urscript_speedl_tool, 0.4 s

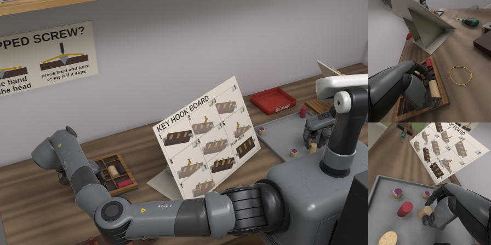R 486 980 1194, 0 100 -1, -99 0 11, 13, tips 17 26 123, 25 66 125, 6 44 75, -13 40 66. L -291 992 967, -1 100 0, -79 0 -61, 29, tips 17 -15 124, 26 -75 125, 6 -45 64, -14 -43 57. Base. Camera 1793, 1 60 80, 100 -1 0

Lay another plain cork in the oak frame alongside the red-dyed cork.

speedl(in_tool([-0.002, -0.001, 0.001, 0.00, 0.00, 0.00]), a=5) # right
rq_move(255) # right
set_thumb([0.000, 0.010, 0.000]) # right
set_index([0.001, -0.012, -0.004]) # right
set_middle([0.000, 0.000, 0.000]) # right
set_ring([0.000, 0.000, 0.000]) # right
speedl(in_tool([-0.001, 0.001, 0.003, 0.00, 0.00, 0.00]), a=5) # left
rq_move(169) # left
set_thumb([-0.002, 0.027, 0.003]) # left
set_index([0.003, -0.028, 0.005]) # left
set_middle([0.000, 0.000, 0.000]) # left
set_ring([0.000, 0.000, 0.000]) # left
set_base([0.000, 0.000, 0.000])
